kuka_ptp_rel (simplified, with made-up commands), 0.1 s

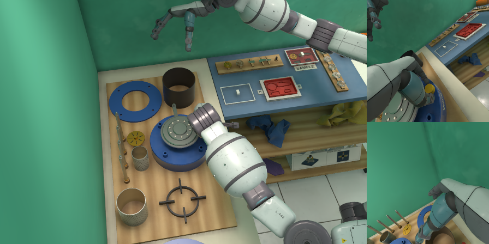R joints 58 58 -2 87 71 -60 49, 830 -567 1107, 42 64 -65, 84 -54 1, 119, tips 21 -12 152, 30 128 154, 6 128 154. L joints 95 1 -71 69 80 -65 -30, 728 -308 898, 0 0 -100, 0 100 0, 21, tips 21 -30 153, 23 -87 155, 9 -55 93. Torso joints 441. Base. Camera 852 490 2049, -3 -59 -81, -100 7 -1

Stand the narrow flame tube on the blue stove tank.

R: GRIP(101.9)
R: SET_thumb({thumb_x 0.1, thumb_y 3.4, thumb_z -0.1})
R: SET_index({index_x 0.0, index_y -3.7, index_z 0.0})
R: SET_middle({middle_x 0.0, middle_y -3.7, middle_z 0.0})
L: PTP_REL {A1 0.32, A2 0.01, A3 0.21, A4 0.23, A5 0.09, A6 -0.36, A7 0.30}
L: GRIP(31.2)
L: SET_thumb({thumb_x 0.0, thumb_y 1.4, thumb_z 0.0})
L: SET_index({index_x 0.2, index_y -1.3, index_z 0.1})
